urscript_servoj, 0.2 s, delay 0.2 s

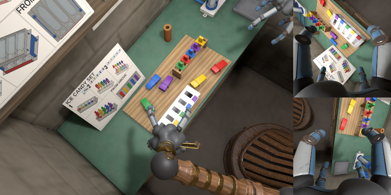R joints 44 15 -52 110 26 -102 41, 639 -151 345, 21 28 -94, 92 -39 9, 156, tips 0 -84 186, 92 0 183, 0 92 183, -92 0 183. L joints 81 16 -46 100 46 -100 -22, 583 496 321, 40 -39 -83, -92 -10 -39, 195, tips 0 110 179, 110 0 179, 0 -110 179, -110 0 179. Torso joints 698. Base. Camera 455 590 1211, 31 -11 -94, -63 -77 -11
servoj([0.7647, 0.2559, -0.9083, 1.9190, 0.4605, -1.7791, 0.7084]) # right
rq_move(51) # right
set_thumb([0.000, -0.084, 0.186]) # right
set_index([0.092, 0.000, 0.183]) # right
set_middle([0.000, 0.092, 0.183]) # right
set_ring([-0.092, 0.000, 0.183]) # right
servoj([1.4217, 0.2754, -0.8048, 1.7370, 0.7960, -1.7374, -0.3892]) # left
rq_move(0) # left
set_thumb([0.000, 0.110, 0.179]) # left
set_index([0.110, 0.000, 0.179]) # left
set_middle([0.000, -0.110, 0.179]) # left
set_ring([-0.110, 0.000, 0.179]) # left
set_torso([0.698])
set_base([0.000, 0.000, 0.0000])

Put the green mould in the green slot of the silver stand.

rq_move(149) # right
set_thumb([0.000, -0.031, 0.178]) # right
set_index([0.064, 0.000, 0.186]) # right
set_middle([0.000, 0.064, 0.186]) # right
set_ring([-0.064, 0.000, 0.186]) # right
